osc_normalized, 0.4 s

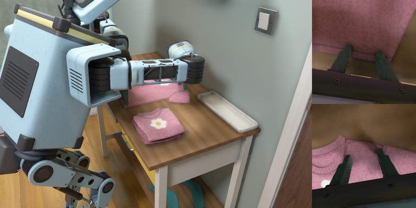R 605 -197 22, 23 -10 -97, -37 -93 1, 50. L 299 -78 19, 0 0 -100, -38 -93 0, 49. Base. Camera -391 -940 659, 62 58 -52, 69 -73 1

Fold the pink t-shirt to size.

[0.004, -0.003, -0.033, 0.000, 0.000, 0.000, 0.10, -0.002, 0.001, -0.034, 0.000, 0.000, 0.000, 0.11, 0.000, 0.000, 0.000]
